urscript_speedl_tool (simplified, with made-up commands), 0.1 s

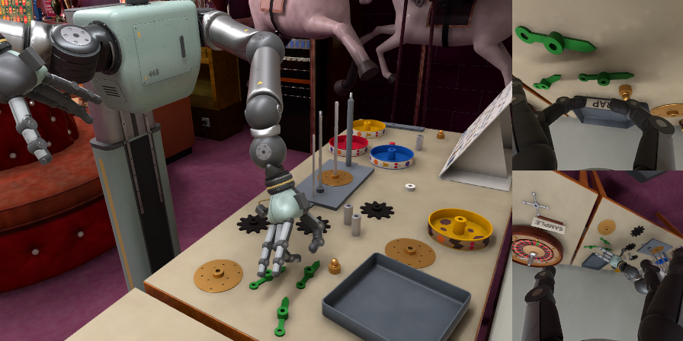R -331 220 646, 50 87 2, 9 -7 99, 126, tips 0 -76 145, 23 103 129, 0 74 147, -23 103 129. L 71 534 692, 29 87 -41, 74 7 67, 31, tips 0 25 129, 23 -103 129, 0 -23 131, -23 -103 129. Base. Camera 1385, -3 43 90, 100 6 0

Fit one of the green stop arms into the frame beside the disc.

right: speedl(in_tool([0.000, 0.000, 0.000, 0.00, 0.00, 0.00]), a=5)
right: rq_move(0)
right: set_thumb([0.000, 0.000, 0.000])
right: set_index([0.000, 0.000, 0.000])
right: set_middle([0.000, 0.000, 0.000])
right: set_ring([0.000, 0.000, 0.000])
left: speedl(in_tool([0.001, -0.001, 0.004, 0.00, 0.00, 0.00]), a=5)
left: rq_move(193)
left: set_thumb([0.000, 0.000, 0.000])
left: set_index([0.000, 0.000, 0.000])
left: set_middle([0.000, 0.000, 0.000])
left: set_ring([0.000, 0.000, 0.000])
set_base([0.000, 0.000, 0.00])
